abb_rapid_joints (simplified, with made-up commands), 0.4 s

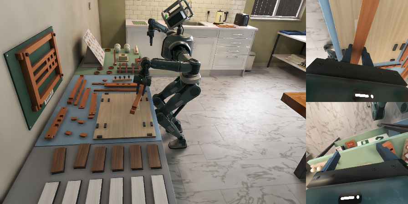R joints 108 99 -75 133 -69 115 -142, 242 -388 187, 0 0 -100, 0 100 0, 110. L joints 81 100 -76 99 93 -87 -102, 344 562 97, 15 -1 -99, 97 -18 15, 28. Torso joints 250. Base. Camera 342 1727 712, -6 -86 -50, -100 5 5
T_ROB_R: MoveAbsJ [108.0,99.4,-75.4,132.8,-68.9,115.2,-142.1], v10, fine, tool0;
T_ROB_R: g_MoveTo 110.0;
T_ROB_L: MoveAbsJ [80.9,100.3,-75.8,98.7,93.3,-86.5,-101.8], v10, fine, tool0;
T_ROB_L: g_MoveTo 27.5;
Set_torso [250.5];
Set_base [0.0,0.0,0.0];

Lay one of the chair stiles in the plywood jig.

T_ROB_R: MoveAbsJ [107.8,99.5,-75.6,132.9,-69.1,115.0,-142.3], v10, fine, tool0;
T_ROB_L: MoveAbsJ [83.2,105.8,-84.6,90.7,93.0,-78.9,-102.3], v300, fine, tool0;
T_ROB_L: g_MoveTo 17.8;
Set_torso [251.7];
Set_base [0.0,0.1,0.0];
